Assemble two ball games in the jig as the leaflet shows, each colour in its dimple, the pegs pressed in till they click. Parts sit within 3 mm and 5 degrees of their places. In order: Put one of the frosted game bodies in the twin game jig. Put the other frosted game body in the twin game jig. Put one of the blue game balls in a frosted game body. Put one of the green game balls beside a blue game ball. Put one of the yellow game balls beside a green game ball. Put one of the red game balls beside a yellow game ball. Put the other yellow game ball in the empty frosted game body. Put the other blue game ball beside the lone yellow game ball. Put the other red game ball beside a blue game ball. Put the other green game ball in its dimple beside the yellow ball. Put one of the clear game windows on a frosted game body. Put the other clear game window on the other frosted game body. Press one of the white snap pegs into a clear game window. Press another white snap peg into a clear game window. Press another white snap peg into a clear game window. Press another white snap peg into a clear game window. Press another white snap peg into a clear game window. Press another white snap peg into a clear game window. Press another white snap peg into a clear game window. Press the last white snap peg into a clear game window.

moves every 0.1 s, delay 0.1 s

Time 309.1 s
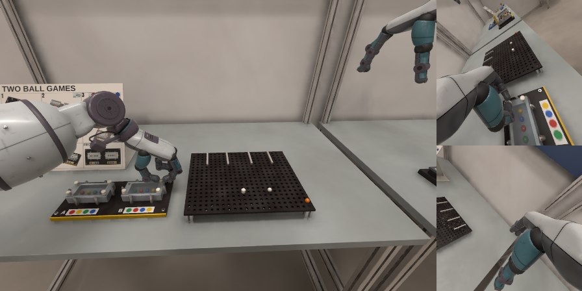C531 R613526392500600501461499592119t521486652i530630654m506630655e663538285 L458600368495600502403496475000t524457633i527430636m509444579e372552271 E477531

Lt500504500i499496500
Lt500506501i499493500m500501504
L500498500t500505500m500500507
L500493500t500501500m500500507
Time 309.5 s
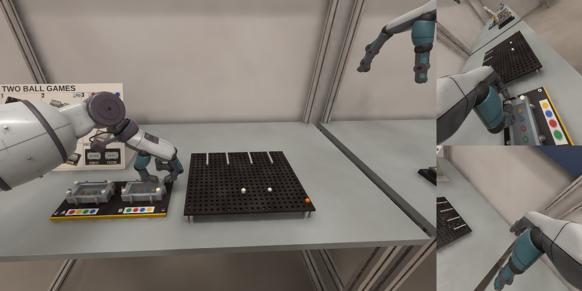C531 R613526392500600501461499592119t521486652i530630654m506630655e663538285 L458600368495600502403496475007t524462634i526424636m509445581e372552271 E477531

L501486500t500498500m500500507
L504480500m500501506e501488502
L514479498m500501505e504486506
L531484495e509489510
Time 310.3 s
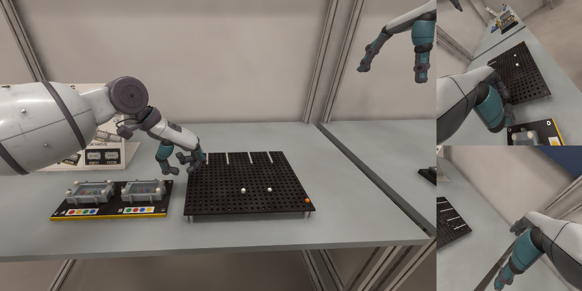C531 R613526392500600501461499592119t521486652i530630654m506630655e663537285 L477591365495600501404496471006t524461634i526422636m509446593e377545277 E477531

L552499491500492498500
L553500491500492498500e519494516
L552500492500492498500e520492516
L552500492500493498500e523493517
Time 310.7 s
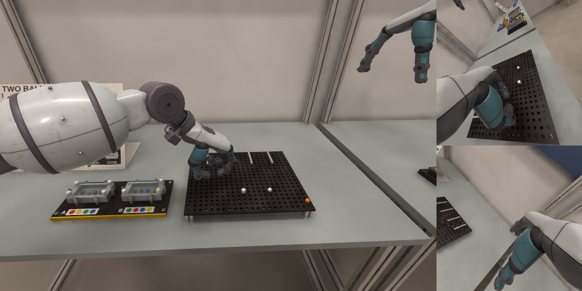C531 R613526392500600501461499592119t521486652i530630654m506630655e663537285 L499591361497600500408498460006t524461634i526422636m509446593e385543283 E477531

L545503493500493498500e522495515
L534508494501493498500e515499510
L521512496501494498500e508503505
L509514498
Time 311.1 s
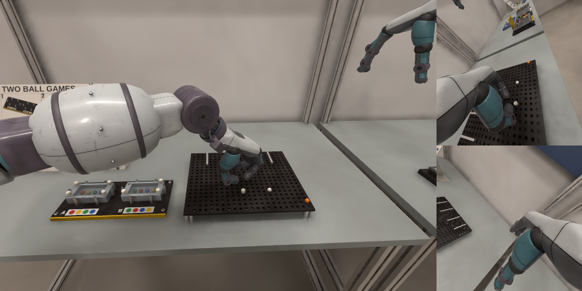C531 R613526392500600501461499592119t521486652i530630654m506630655e662537285 L516593358499600500413499451006t524461634i526422636m509446593e394540290 E477531

L502512499500499499500
L499509500
L499504500
L500501500
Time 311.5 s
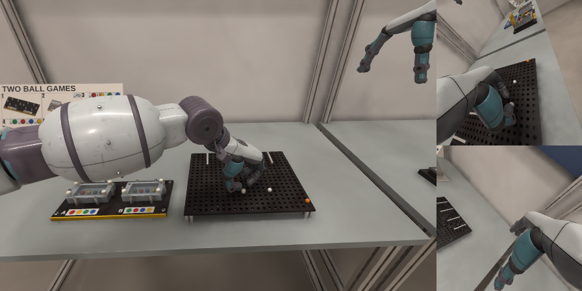C531 R613526392500600501461499592119t521486652i530630654m506630655e663538285 L518598358500600500414500449006t524461634i526422636m509446593e395543290 E477531

hold
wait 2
L500505500
L500510500
L500511500
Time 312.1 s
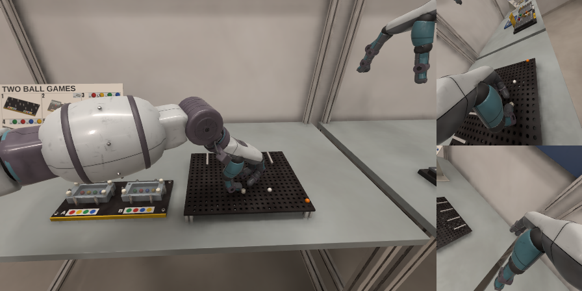C531 R613526392500600501461499592119t521486652i530630654m506630655e663538285 L518599358500600500414500449006t524461634i526422636m509446593e395544290 E477531

L500508500
hold
hold
L500500500
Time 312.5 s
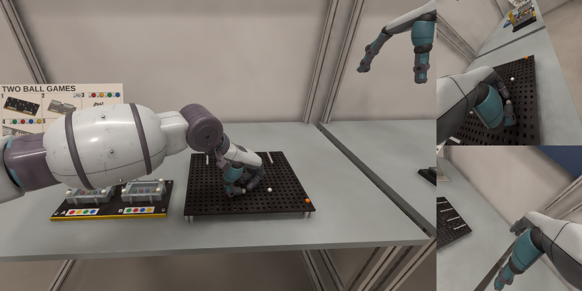C531 R613526392500600501461499592119t521486652i530630654m506630655e663538285 L518602358500600500414500449006t524461634i526422636m509446593e395546290 E477531

hold
Lt500498500i500502500
Lt500495500i500505500
Li501505500
Lt500496500i501506500
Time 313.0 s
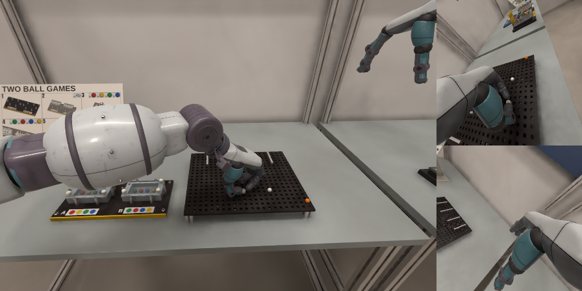C531 R613526392500600501461499592119t521486652i530630654m506630655e663538285 L518602358500600500414500449002t524458634i527425636m509446593e395546290 E477531

Lt500497500i501506500
Lt500501499i500501499
Lt500499498i500502498m500500499
Lt501497498i500502498m500500497
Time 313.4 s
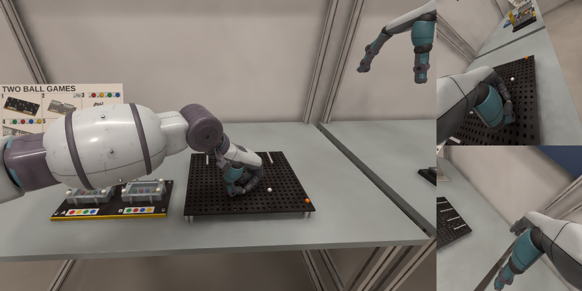C531 R613526392500600501461499592119t521486652i530630654m506630655e663538285 L518602358500600500414500449000t524457634i527429636m509446593e395546290 E477531

Li501503499m500501496
L500499500m500500496
Lm500500497
L500496500t500496499i500503499m500499497
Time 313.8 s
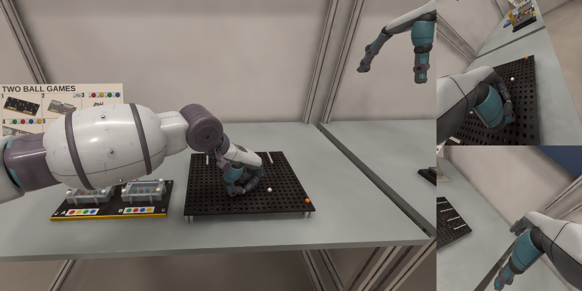C531 R613526392500600501461499592119t521486652i530630654m506630655e663538285 L518601358500600500414500449000t524456633i528429635m509446588e395546290 E477531

L500494500
L500490500i500504498m500500498e499491500
L500486500t501496498i501505498m500500498
L497480500m500500496
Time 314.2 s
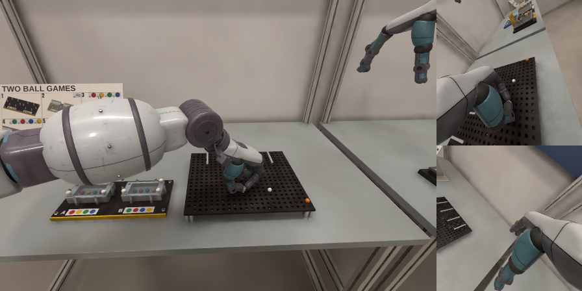C531 R613526392500600501461499592119t521486652i530630654m506630655e663538285 L518598358500600500414500449000t524455633i527430636m509446586e395544290 E477531

L490477501t501497499i501504499
L474480503i500504498
L459487505e474496482
L449494505500502500500t500496498e470501478
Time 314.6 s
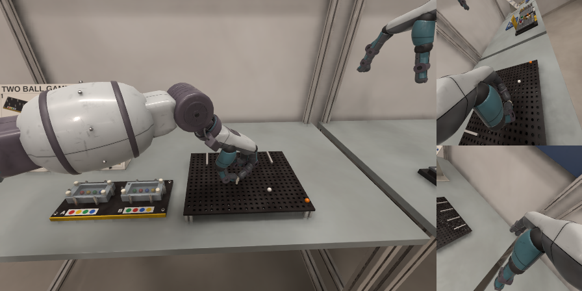C531 R613526392500600501461499592119t521486652i530630654m506630655e662538285 L510590359500600500414500449000t524456634i527430636m509445582e391540288 E477531

L446498505500504500500e472505478
L446500506499505500500e474508478
L447500506499506501500m500499499e476508479
L447499506499506501500t500495498i501505497m500499498e479508480
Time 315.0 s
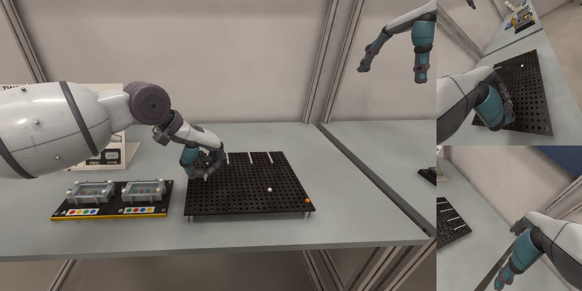C531 R613526392500600501461499592119t521486652i530630654m506630655e663538285 L488589361501600500411501454000t524456633i527430636m509445582e379542279 E477531

L446500506499505501500t500494497m500499498e480507480
L446499506500505501500t501493497i502506496m500500498e482505481
L446500505500505501500i501507496e485506484
L447499506499506500500i501507496m500500499e487504485
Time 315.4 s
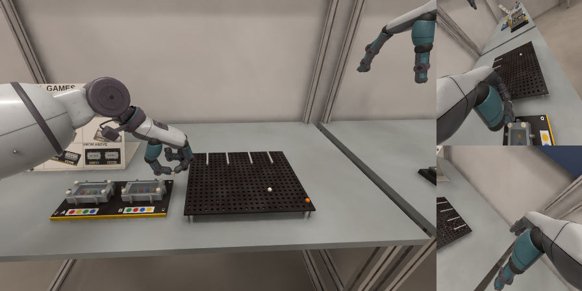C531 R613526392500600501461499592119t521486652i530630654m506630655e663538285 L466588363500600501408500462000t524456633i528430636m509444579e371545270 E477531

L447500506499506500500e489502487
L448500506499505501500
L451502505499505501500
L461506504500505501500
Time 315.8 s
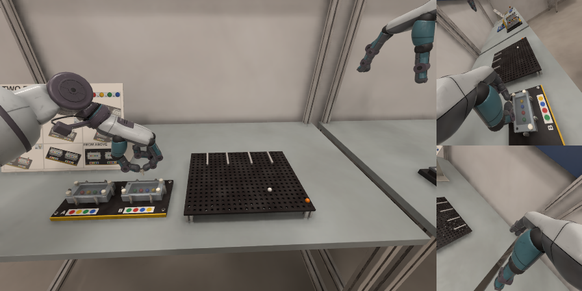C531 R613526392500600501461499592119t521486652i530630654m506630655e663538285 L444588366500600500405500469000t524456634i527430636m509444579e365547264 E477531

L473510503500505501500
L486514501
L495514501t500495497i501505497
L500510500500501501500t500497498i501503498
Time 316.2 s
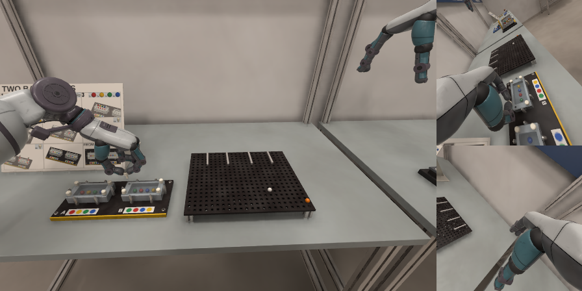C531 R613526392500600501461499592119t521486652i530630654m506630655e663538285 L434593367500600500403500474000t524456634i527430636m509444579e364550262 E477531

L501505500m500500501e500498500
Lm500500502
hold
hold
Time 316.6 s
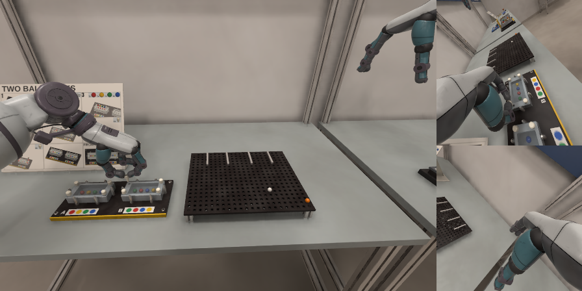C531 R613526392500600501461499592119t521486652i530630654m506630655e663537285 L434595367499600500403499475000t524456633i528430635m509444581e364550262 E477531

L501501500
L502503500500499501500
L501504500
L500504500
L500505500
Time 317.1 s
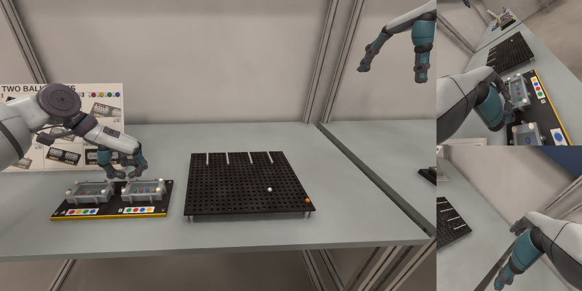C531 R613526392500600501461499592119t521486652i530630654m506630655e663537285 L434596367498600500403498474000t524456633i528430635m509444581e364550262 E477531

L500505500
L500503500
L500502500
Lm500501501
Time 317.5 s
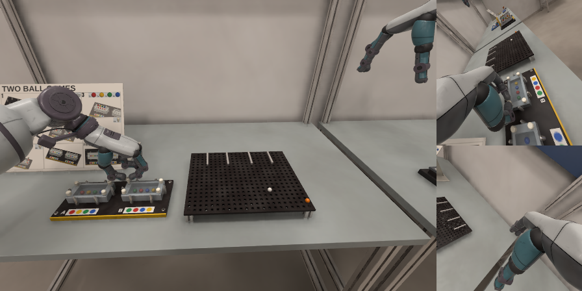C531 R613526392500600501461499592119t521486652i530630654m506630655e663537285 L434597367498600500403498474000t524456633i528430635m509444581e364551262 E477531

Lt500496499i500504499
L500502500t501495498i501505498m500500499
L500504500t501494498m500499498
L500507500t501493497i501506497
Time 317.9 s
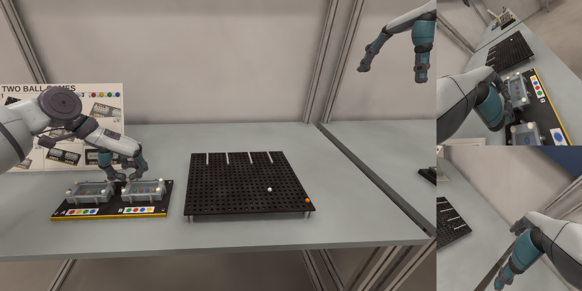C531 R613526392500600501461499592119t521486652i530630654m506630655e663537285 L434597367498600500403498474000t524456633i527430636m509445581e364551262 E477531

L500510500i501507496
L500512500m500500499
L499512500
L499512500i501507497
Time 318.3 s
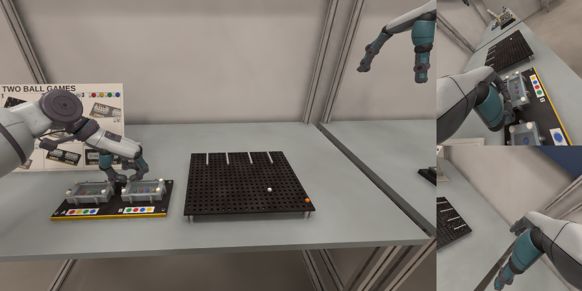C531 R613526392500600501461499592119t521486652i530630654m506630655e662538285 L434599367498600500403499474000t524456633i527430635m509444579e364553262 E477531

hold
hold
L500505500
L500503500
